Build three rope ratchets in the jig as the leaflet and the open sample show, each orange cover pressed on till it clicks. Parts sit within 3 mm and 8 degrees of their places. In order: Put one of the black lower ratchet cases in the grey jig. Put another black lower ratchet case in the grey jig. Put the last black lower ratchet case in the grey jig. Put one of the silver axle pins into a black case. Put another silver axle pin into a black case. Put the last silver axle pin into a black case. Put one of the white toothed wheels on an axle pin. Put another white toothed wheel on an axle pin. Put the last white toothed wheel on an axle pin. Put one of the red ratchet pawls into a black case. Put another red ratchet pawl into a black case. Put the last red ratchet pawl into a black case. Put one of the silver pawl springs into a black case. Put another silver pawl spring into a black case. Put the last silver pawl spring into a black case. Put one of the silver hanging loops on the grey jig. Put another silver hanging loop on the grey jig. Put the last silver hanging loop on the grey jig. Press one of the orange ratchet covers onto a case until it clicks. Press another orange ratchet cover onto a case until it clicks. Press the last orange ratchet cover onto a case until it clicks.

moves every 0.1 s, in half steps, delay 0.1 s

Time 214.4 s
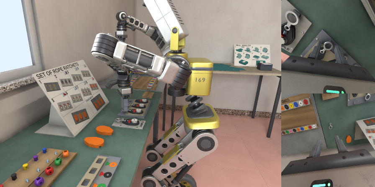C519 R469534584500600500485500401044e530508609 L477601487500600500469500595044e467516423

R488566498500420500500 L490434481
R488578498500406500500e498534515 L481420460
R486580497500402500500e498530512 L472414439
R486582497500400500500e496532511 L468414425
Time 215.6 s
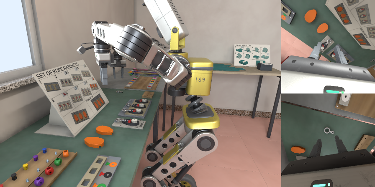C519 R460584582500600501595500530044e524527615 L459553445500600501469499595044e493510384

R492584498498440499500e489516499 L459428413
R494566499499464502500 L460430416e517492494
R497546501499484502500 L464438425e518478501
R500522500 L474454444e511478504
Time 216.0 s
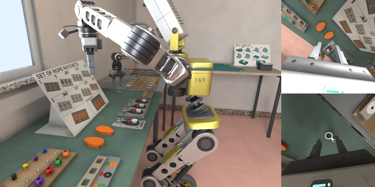C519 R458600582500600500578500562044e522532614 L451538427500600501469499595044e498511380

L483470465
L491488483
hold
hold
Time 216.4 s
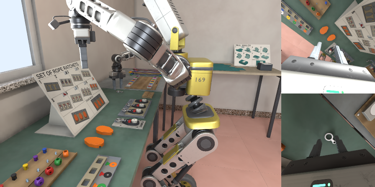C519 R459602582500600500578500563044e521532614 L448533421500600500469500595044e500508381

hold
hold
hold
hold
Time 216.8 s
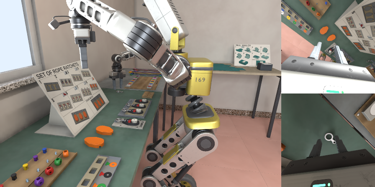C519 R459602582500600500578500563044e522532614 L448533421500600500469500595044e500508381

hold
hold
hold
hold
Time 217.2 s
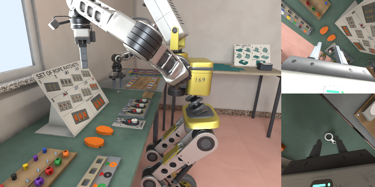C519 R459602582500600500578500563044e522532614 L448533421500600500469500595044e500508381

hold
hold
hold
hold
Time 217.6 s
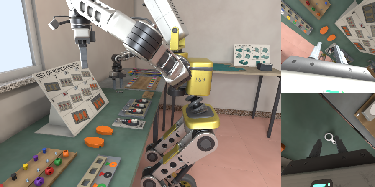C519 R459602582500600500578500563044e522532614 L448533421500600500469500595044e500508381

hold
hold
hold
hold
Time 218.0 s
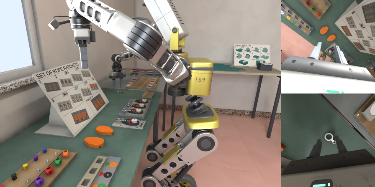C519 R459602582500600500578500563044e522532614 L448533421500600500469500595044e500508381

hold
hold
hold
hold
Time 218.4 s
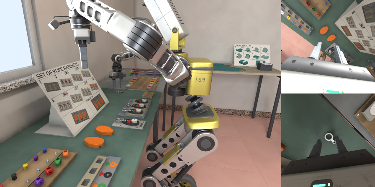C519 R459602582500600500578500563044e522532614 L448533421500600500469500595044e500508381

hold
hold
hold
hold
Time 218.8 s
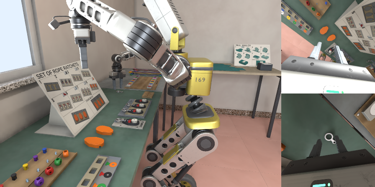C519 R459602582500600500578500563044e522532614 L448533421500600500469500595044e500508381

hold
hold
R503514504500498500500
R504528505
